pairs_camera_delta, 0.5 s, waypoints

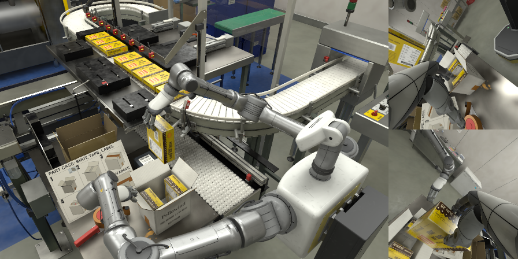R -148 -20 1227, -11 70 71, -78 38 -49, 51, tips 12 10 134, 25 78 135, 6 78 135, -11 78 132. L -301 314 1212, -22 57 79, -78 38 -49, 104, tips 9 10 133, 25 -112 135, 6 -113 135, -11 -113 131. Base. Camera 1362, 1 -78 -62

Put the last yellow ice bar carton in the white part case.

R: position x=+3 y=+108 z=+92 grip=-15 thumb thumb_x=-1 thumb_y=+40 thumb_z=-9 index index_x=-2 index_y=-21 index_z=-6 middle middle_x=+0 middle_y=-12 middle_z=-3 ring ring_x=+0 ring_y=-6 ring_z=-2 | L: position x=+0 y=+0 z=+0 rotation rx=+0.0 ry=+0.0 rz=+0.0 thumb thumb_x=+0 thumb_y=+0 thumb_z=+0 index index_x=+0 index_y=+0 index_z=+0 middle middle_x=+0 middle_y=+0 middle_z=+0 | base forward=+0 left=+0 turn_left=+0.0
